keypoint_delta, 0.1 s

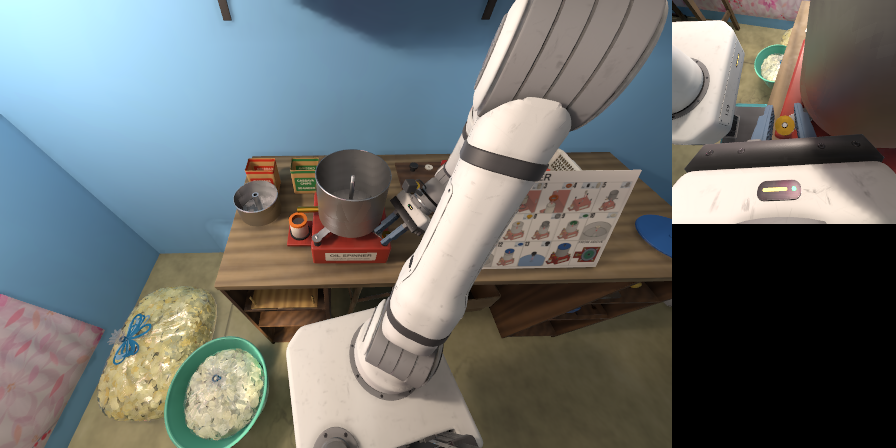R 128 541 371, -67 70 -25, -35 0 94, 28. Base. Camera 688, 0 80 60, 100 0 0

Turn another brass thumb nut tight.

R514500504498499502498498502
